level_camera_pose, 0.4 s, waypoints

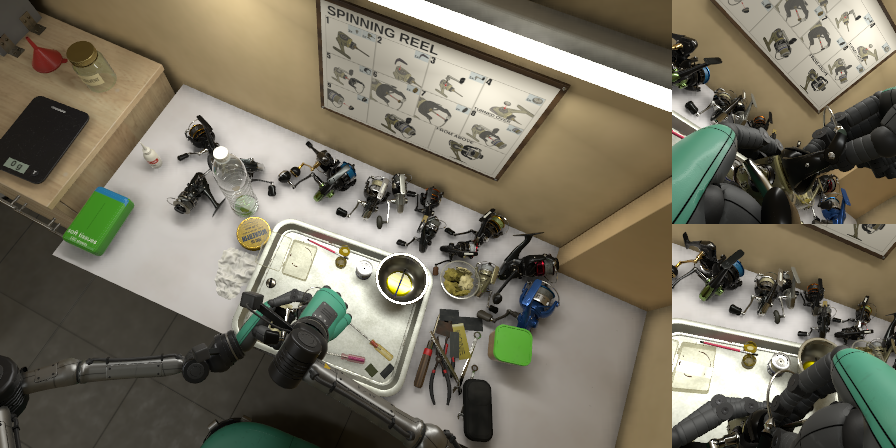R -43 824 144, -23 97 6, 65 11 75, 0, tips 14 41 124, 23 51 124, 7 55 126, -10 41 62, -22 40 56. L -54 868 125, 99 5 -15, -15 0 -99, 79, tips 12 0 124, 24 -94 125, 5 -93 125, -10 -43 55, -22 -42 51. Base. Camera 1039, 0 93 36, 100 0 0
R489706286477597506565511575000t500500500i500500500m500500500r500500500l500500500 L487717281599505485485500401079t500500500i500500500m500500500r500500500l500500500 B500500500

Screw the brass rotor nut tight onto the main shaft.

R489707286476597505588519544000t502505499m499496498 L487716281599505485485501401061t507459496i500526500m500516498
